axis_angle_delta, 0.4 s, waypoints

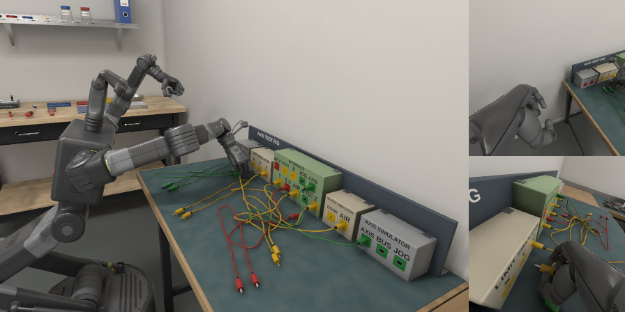R 680 -145 24, 36 5 -93, 14 -99 0, 3, tips 18 34 106, 18 58 108, 6 45 63, -10 43 56, -22 42 51. L 441 312 271, 8 -47 -88, -99 -17 0, 13, tips 17 -27 106, 17 -67 108, 6 -44 74, -10 -40 66, -21 -39 59. Base. Camera 269 -1213 531, 29 89 -35, 95 -30 2

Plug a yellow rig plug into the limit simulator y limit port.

right position: 2.3 0.3 0.1; rotation: -0.39 0.92 0.00 0.6; gripper: 0.0; thumb: 0.1 0.5 -0.3; index: 0.1 -0.7 -0.4; middle: 0.0 0.0 0.0; ring: 0.0 0.0 0.0; little: 0.1 -0.1 0.1
left position: 0.0 0.0 0.0; gripper: 1.3; thumb: 0.0 0.0 -0.1; index: 0.0 0.0 0.0; middle: 0.0 0.0 0.0; ring: 0.0 0.0 0.0; little: 0.0 0.0 0.0
base: 0.0 0.0 0.0
